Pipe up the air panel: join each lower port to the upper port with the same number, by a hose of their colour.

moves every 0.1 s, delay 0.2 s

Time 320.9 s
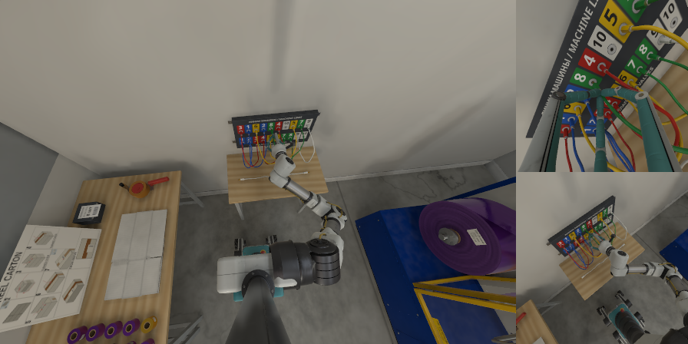C564 R523715410488541590505591459002t500491699i506501697m492500697e594726293

R497499505
R498499504
hold
R499499502
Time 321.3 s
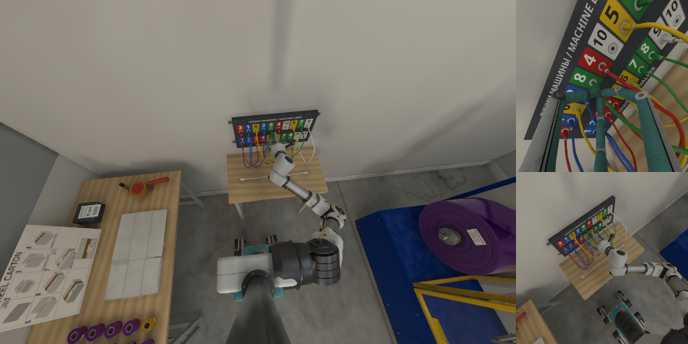C564 R523716412488541590505591459002t500491699i506501697m492501697e593726294

hold
hold
R499500502506500501500
R499501503512500502500
R499503503517501502500e497519472
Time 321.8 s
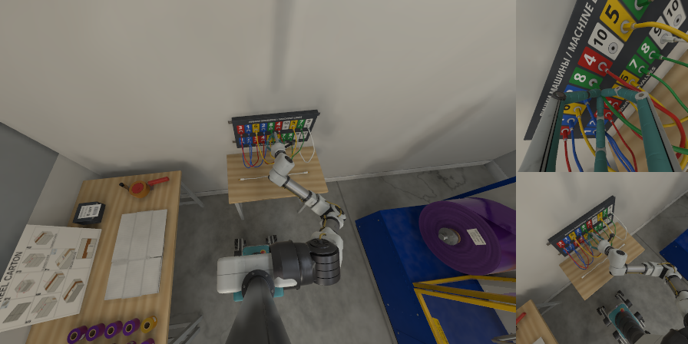C564 R522716412488541590505591459002t500491699i506501697m492501697e592726295

R498503503519500502500
R497503504519500502500
R497503505518500502500
R497503508513500501500
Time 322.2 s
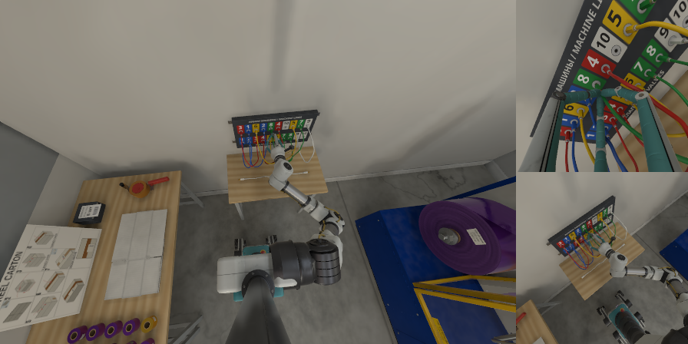C564 R522716413487525596503597475002t500491699i505501696m492500697e592731288

R498501511508500500500
R499500515
R499499516
R499499515t500504499
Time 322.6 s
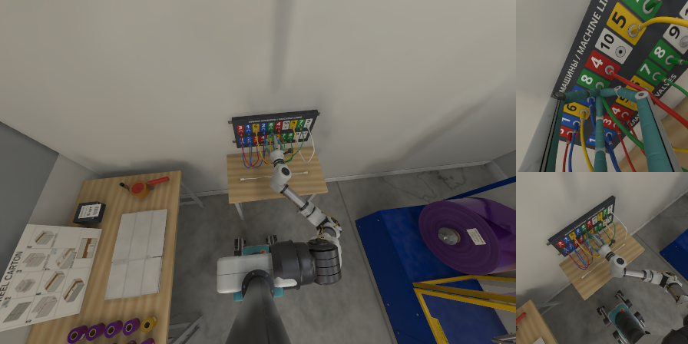C564 R522716416487511599502599489003t500489700i505499695m492499696e589736282

Rt500506499
Rt500507499
R499501513t500508499
Rt500508498
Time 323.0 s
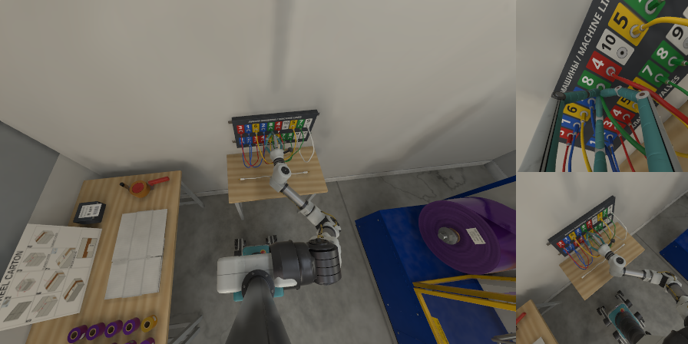C563 R521716418487510599502599490002t500490700i505500694m492498694e588736284

hold
Rt500507497
hold
hold
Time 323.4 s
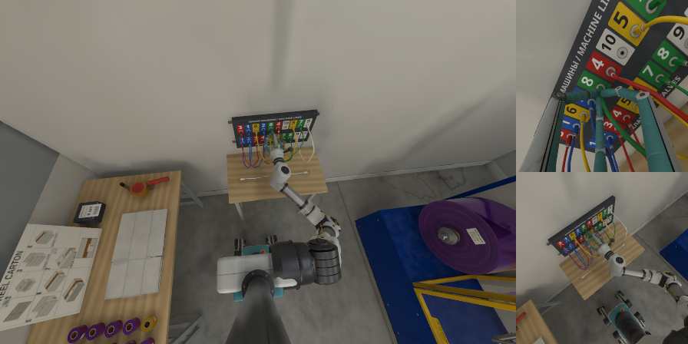C563 R522716418487510599502599490001t500491700i505501694m492499695e587736284

R500500503t500508497
R501500497
R501500494
R501500494t500504498
R500499495t500502499
R500499496t500501500
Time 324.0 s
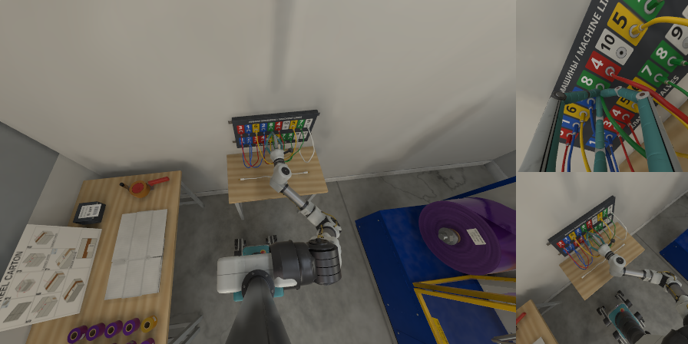C564 R522716416487511599502599490002t500491700i505500695m492499695e589736282

hold
hold
hold
Rt500493500i511511505m493513505
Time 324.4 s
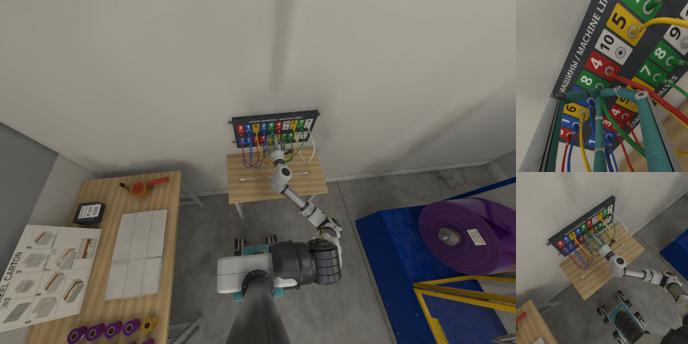C564 R523716414487511599502599489003t500490700i505499695m492497696e589736280

R500498495t500491499i513513505m491515505
R502495481t500493499i514513505m491516504
R503491465t500499500i509507502m493509502e512503478
R505487444500502501500i502501500m499500500
R506485431499504501500i497497499m502495499
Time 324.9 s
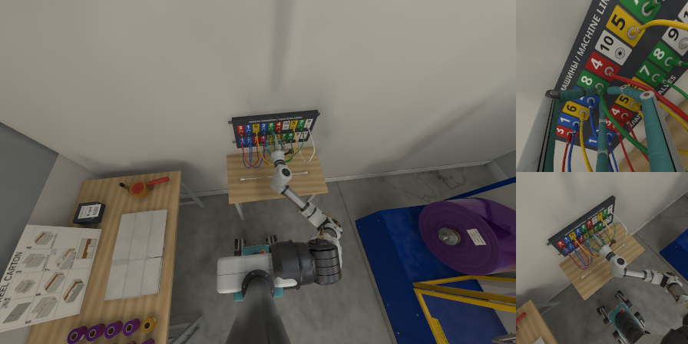C564 R523716413487511599502599489026t500482699i517511700m484512700e590736279

R506486424498506502500i495495499m503494499
R507489422497508502500
R511497424496513503500
R517506429495519503500
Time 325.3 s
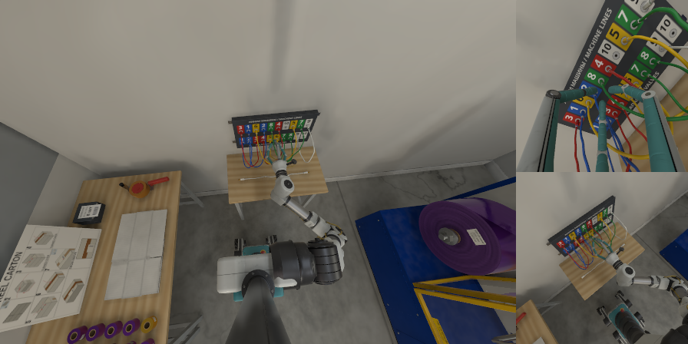C564 R525712390491512599500599488024t500483700i516510700m484509700e594739264

R525521446494526504500
R532535465493532505500
R537546486492536506500
R540551501490537507500
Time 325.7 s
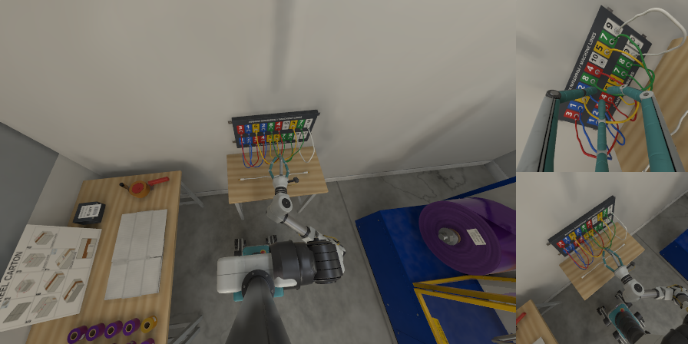C564 R531714371507517598494598483022t500483700i515509700m485509700e589743253

R540553512487535510500
R540553518485533513500
R540554522484532515500
R539554524483531515500
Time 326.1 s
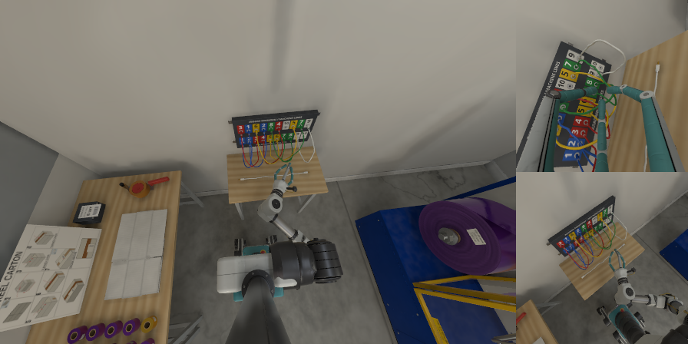C564 R547730368543529586479595478022t500483700i515509700m485509700e572750250

R536555525483531514500
R531555525484530513500
R523553525486528510500
R517549524488525508500
